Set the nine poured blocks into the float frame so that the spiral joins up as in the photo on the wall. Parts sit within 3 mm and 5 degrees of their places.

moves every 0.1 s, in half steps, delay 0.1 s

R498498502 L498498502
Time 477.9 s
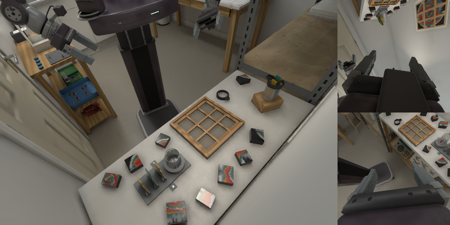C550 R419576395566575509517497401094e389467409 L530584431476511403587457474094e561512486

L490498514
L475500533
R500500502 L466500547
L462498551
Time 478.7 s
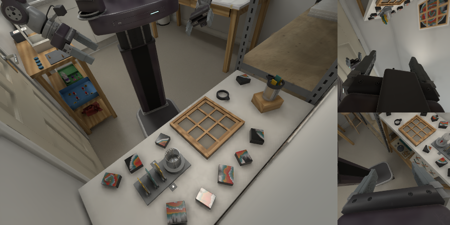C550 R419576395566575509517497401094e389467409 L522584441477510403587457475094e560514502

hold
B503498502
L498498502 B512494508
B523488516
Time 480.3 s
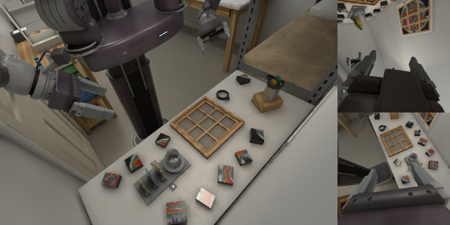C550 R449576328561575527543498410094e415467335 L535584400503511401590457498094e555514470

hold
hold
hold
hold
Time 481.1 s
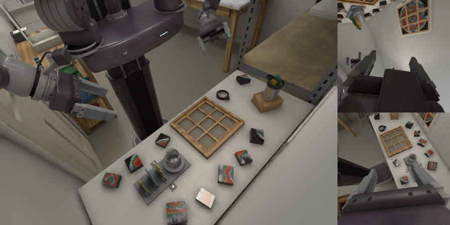C550 R450576328561575527543497410094e416467333 L535584400504511401590457499094e555514469

hold
hold
R500504500 L500504500
R500514500e500514500 L500514500e500514500
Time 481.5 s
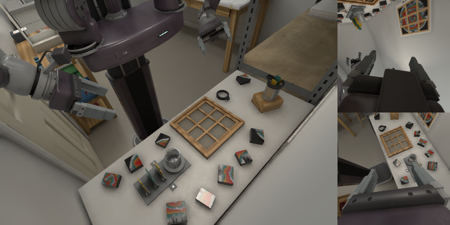C550 R450576328561575527543497410094e416467333 L535584401504510401590457499094e555514469

R498528500e500530502 L498528500e500528500
R498540500e500542500 L498540500e500542500
R498550500e500548492 L498550500e502552500
R500552500e500550492 L500550500e502552500
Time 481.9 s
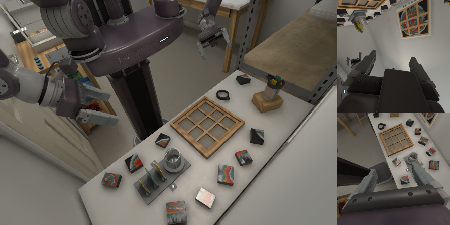C550 R449583328561575527543497410094e416473333 L535591401504510401590457499094e555520469

R500548500e500548496 L500548500e500548500
R500542500e500544500 L500542500e500544500
R498540502e500542502 L498540502e500542500
R498540502e500542502 L498540502e500540500
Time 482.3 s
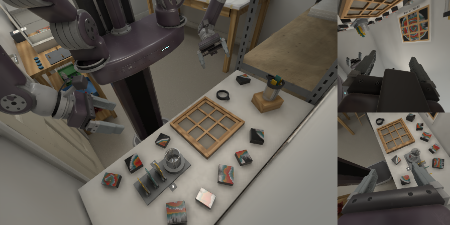C550 R450593328561575527543497410094e416483331 L535601401504510401590457499094e556531469

R498540500e500542502 L498540500e500542500
R500542500e500542502 L500540500e500542498
R500542500e500544500 L500542500e500544500
R500542500e500542500 L500542500e500542500
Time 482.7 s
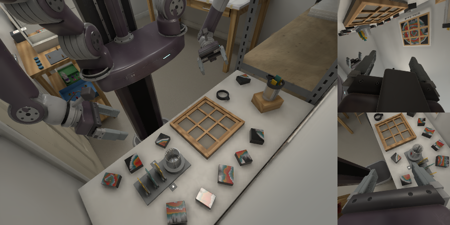C550 R450602328561575527543497410094e416492332 L535610401504510401590457499094e556540470

R498534500e500536506 L498534500e498534498
R498520500e500526512 L498520500e496520498
hold
hold
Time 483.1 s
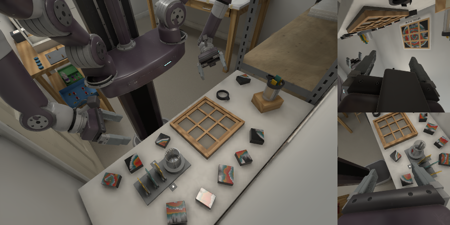C550 R449608328561575527543497410094e416499333 L535616401504511401590457499094e555547469

R500500502
L500502500
hold
R498500500500498500500
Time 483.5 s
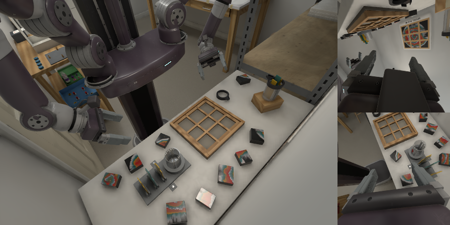C550 R450608328561575527543497410094e416499333 L535616401504510401590457499094e555547469

R494504500496490500500
R488514500488472502500
R480526499478450505500
R470536495468428505500
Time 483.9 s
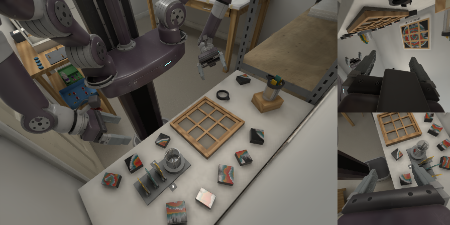C550 R448610328556577531555493417094e417500332 L535616401504510401590457499094e555547469

R460546487462406503500
R453552476458390503500
R449558462456376503500
R450560448456368505500
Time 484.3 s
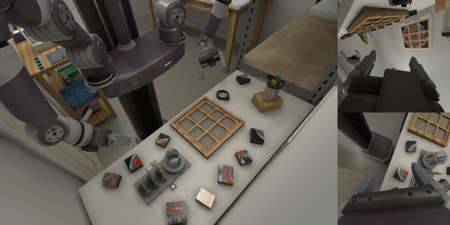C550 R439620325529588538595478477094e421504327 L535616401504511401590457499094e555547469

R456556433460368505500
R466550425464370507500
R478540427470378509500
R490532432476394509500
